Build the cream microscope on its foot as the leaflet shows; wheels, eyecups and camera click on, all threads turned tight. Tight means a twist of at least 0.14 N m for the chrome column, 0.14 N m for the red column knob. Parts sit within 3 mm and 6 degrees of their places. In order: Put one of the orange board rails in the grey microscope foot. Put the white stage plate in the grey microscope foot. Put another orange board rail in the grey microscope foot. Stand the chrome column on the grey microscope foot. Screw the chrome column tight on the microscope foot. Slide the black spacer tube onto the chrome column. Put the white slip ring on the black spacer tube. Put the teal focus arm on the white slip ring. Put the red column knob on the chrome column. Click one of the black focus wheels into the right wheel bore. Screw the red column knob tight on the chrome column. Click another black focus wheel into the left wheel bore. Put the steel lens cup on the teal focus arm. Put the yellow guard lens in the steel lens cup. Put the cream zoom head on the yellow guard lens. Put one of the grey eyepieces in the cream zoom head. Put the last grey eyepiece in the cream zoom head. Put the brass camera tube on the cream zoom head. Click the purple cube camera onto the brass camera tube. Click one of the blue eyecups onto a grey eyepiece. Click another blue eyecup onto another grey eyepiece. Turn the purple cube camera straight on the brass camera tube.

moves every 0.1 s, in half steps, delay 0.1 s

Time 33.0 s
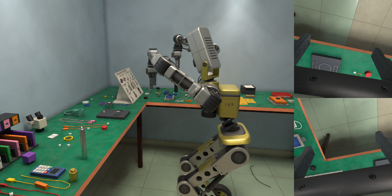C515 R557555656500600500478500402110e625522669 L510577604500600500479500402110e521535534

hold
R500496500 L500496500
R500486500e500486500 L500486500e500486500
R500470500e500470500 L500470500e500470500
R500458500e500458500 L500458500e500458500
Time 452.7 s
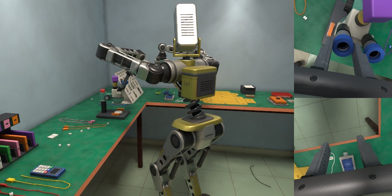C515 R530570674500600500402500521048e600531671 L460573617449585512508491599034e441517557

hold
hold
hold
hold
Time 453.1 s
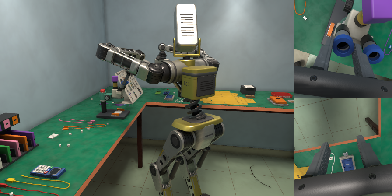C515 R530570674500600500402500521048e600531671 L460573617449585512508491599034e441517557

L498502499
L496504500
L493508500
L493510500
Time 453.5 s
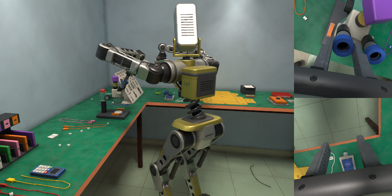C515 R530570674500600500402500521048e600531671 L459573617449585512508491599035e441517556

L496508500500498500500
L497506501
hold
hold
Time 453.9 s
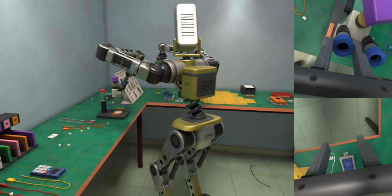C515 R530570674500600500402500521048e600531671 L459574617449585512508491599034e441518556

hold
hold
hold
L500502500
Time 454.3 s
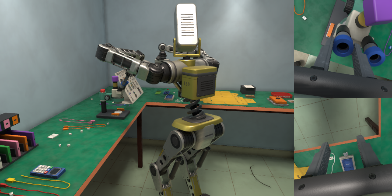C515 R530570674500600500402500521048e600531671 L459574617449585512508491599034e441518556

L502500501
hold
L502502501
L499506502
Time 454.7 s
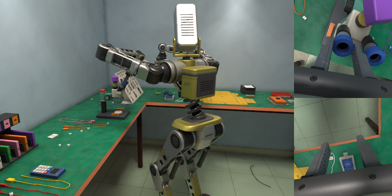C515 R530570674500600500402500521048e600531671 L459574618449585512508491599034e441518557

L496510502
L495510501
hold
hold
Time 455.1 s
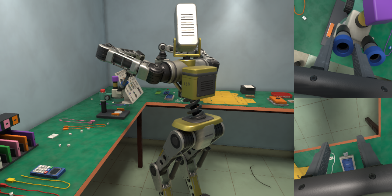C515 R530570674500600500402500521048e600530671 L459574618449585512508491599034e441518556

L497506501
L497504501
hold
L498504499
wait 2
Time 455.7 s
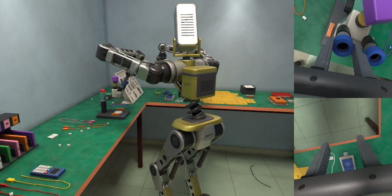C515 R530570674500600500402500521048e600531671 L459574618449585512508491599034e441518556

hold
L500506500
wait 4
L499504502
hold
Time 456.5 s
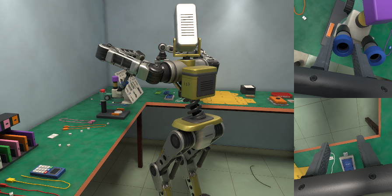C515 R530570674500600500402500521048e600531671 L459574618449585512508491599034e441518557

hold
L499504502
hold
L497504501
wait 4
L496502500
hold
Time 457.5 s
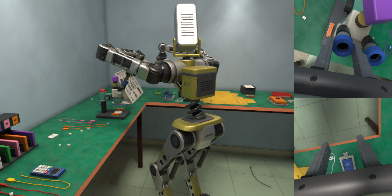C515 R530570674500600500402500521048e600531671 L459574618449585512508491599034e441518556

hold
L498504499
L499504497
L499506497
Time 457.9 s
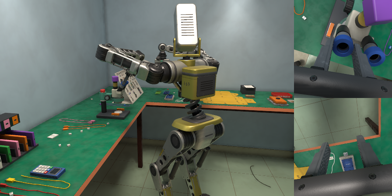C515 R530570674500600500402500521048e600531671 L459574618449585512508491599034e441518556

hold
L500506500
L502506501
hold
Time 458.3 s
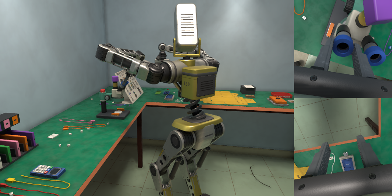C515 R530570674500600500402500521048e600531671 L460574617449585512508490599034e441518557

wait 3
L499506502
L500504504
L498504503
hold
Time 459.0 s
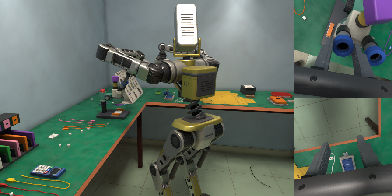C515 R530570674500600500402500521048e600531671 L460574618449585512507491599034e441518557

L497504501
L496504500
L496502500
L496502500
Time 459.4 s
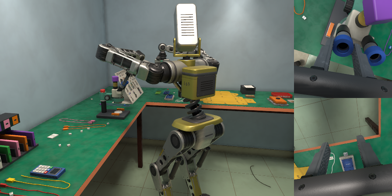C515 R530570674500600500402500521048e600531671 L459574618449585512508491599034e441518557

hold
hold
L497506501
L495510501
hold
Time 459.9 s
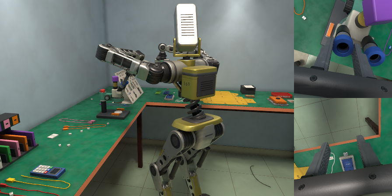C515 R530570674500600500402500521048e600530671 L459574618449585512508491599034e441518556

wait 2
L496506500
L496502500
L497502498e502494497
L498504496
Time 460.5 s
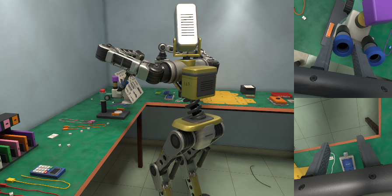C515 R530570674500600500402500521048e600531671 L459574618450586512508491599034e441518556

L500506496
hold
L501506498
L503506499
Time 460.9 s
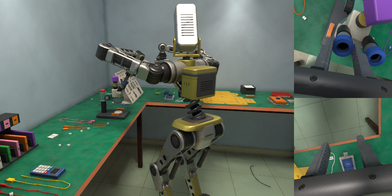C515 R530570674500600500402500521048e600531671 L459574617449585512508490599034e441517556

L502506501
L501506503
hold
L502506501
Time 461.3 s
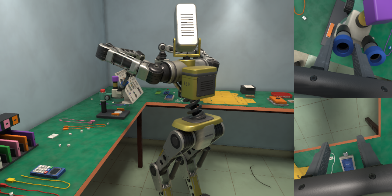C515 R530570674500600500402500521048e600531671 L460574618449585512507491599034e441517557

hold
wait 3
L501506503
L500506504
L498504503
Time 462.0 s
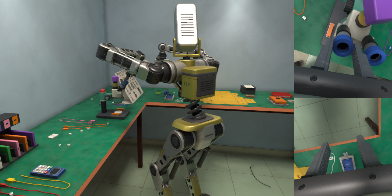C515 R530570674500600500402500521048e600531671 L460574618449585512507491599034e441517557

L498504503
L496502502
L495502501
L494502499
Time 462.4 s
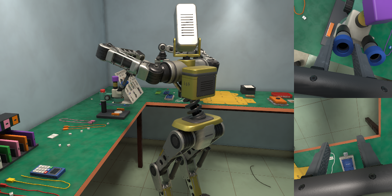C515 R530570674500600500402500521048e600531671 L459574618449586512508491599034e441517557

hold
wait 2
L496506500
L495510501
hold
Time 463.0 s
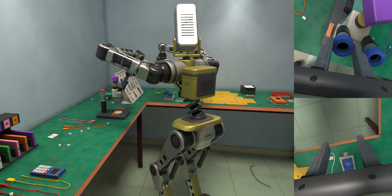C515 R530570674500600500402500521048e600531671 L459574618449585512508491599034e441517556

hold
L492516502
L486524504
L482530503
L480536502
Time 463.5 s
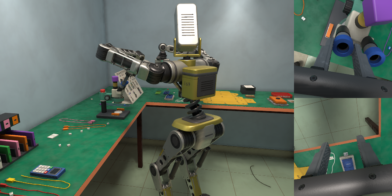C515 R531570674500600501402499521048e600531671 L459574618449585513508490599034e441518556

hold
L487534499
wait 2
L491524499
L498514499
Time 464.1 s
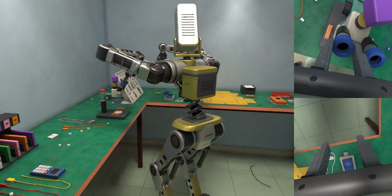C515 R531570674499600501402499521048e600531671 L458574618448584513508489599034e441518556

L504504498
L508494498
L508492498
hold
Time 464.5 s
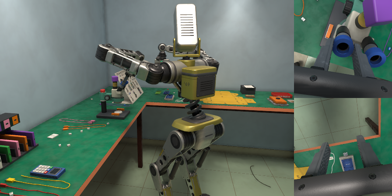C515 R530570674500600500402500521048e600531671 L459574618449585512508491599034e441518556

hold
hold
L501506498
L498510499
hold
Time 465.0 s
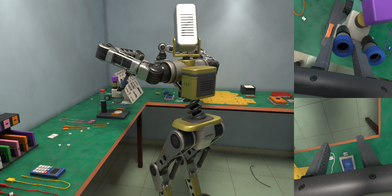C515 R530570674500600500402500521048e600531671 L459574618449585512508490599034e441518556

hold
hold
L500502496499498497500
L500502493
L501502491498500499500
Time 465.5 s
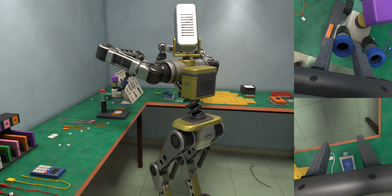C515 R530570674500600500402500521048e600531671 L458574618449585512507490599034e441518556

L500502493498502499500
L499502495498502499500
hold
hold
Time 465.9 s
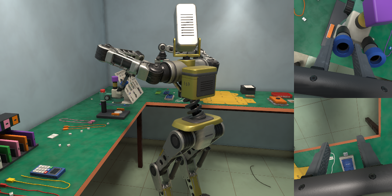C515 R530570674500600500402500521048e600531671 L458574617449585513509490599034e440518555

hold
L500502496
L500502493498498499500
L500502496
L500502500
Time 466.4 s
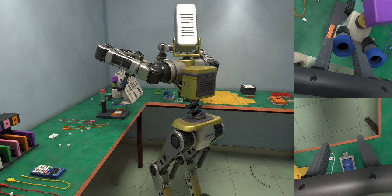C515 R530570674500600500402500521048e600531671 L458574616449585513508490599034e440518554

L502502501
hold
hold
L504498498
L505494499
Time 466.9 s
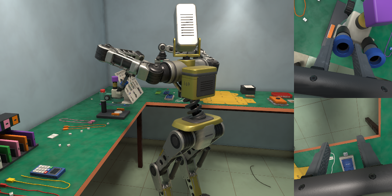C515 R530570674500600500402500521048e600531671 L458574617449585512508491599034e440518555

L505494499
hold
hold
L500504500
L497508501
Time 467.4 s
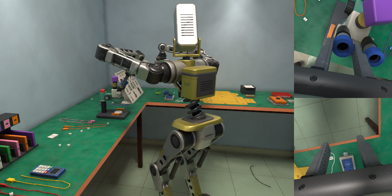C515 R530570674500600500402500521048e600531671 L459573617449585512508491599034e441518555

hold
hold
hold
L501502498499500497514
hold
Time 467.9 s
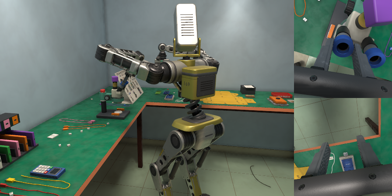C515 R530570674500600500402500521048e600531671 L458574617449585512508491599034e440518555

hold
hold
hold
hold
L503494499
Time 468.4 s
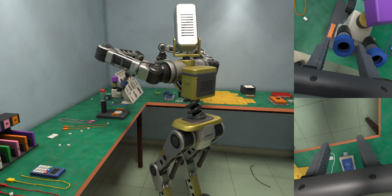C515 R530570674500600500402500521048e600531671 L458575616450586512508491599048e440519555

L511482497e508482502
L518470497
L524462495
L518470497
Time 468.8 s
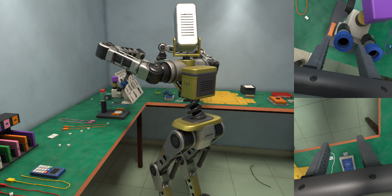C515 R530570674500600500402500521048e600530671 L462569616450586512508491599048e442515555

L508486498
hold
L500500500
hold
L494484506500494493508
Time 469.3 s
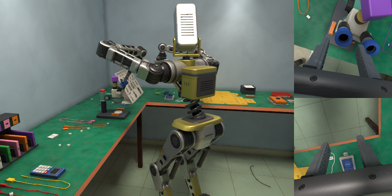C515 R530570674500600500402500521048e600530671 L463567615450586512508491599048e442514555

L483456513501486478500
L465438524501478462500
L448438534500472452500
L437460542498470448500
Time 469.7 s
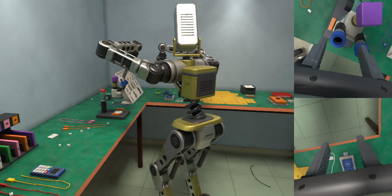C515 R530570674500600500402500521048e600530671 L458557619467594507494490599056e441514552

L432488546496472451500
L443512539495478465500
L463530525498488483500e499512518
L482540511500496496500
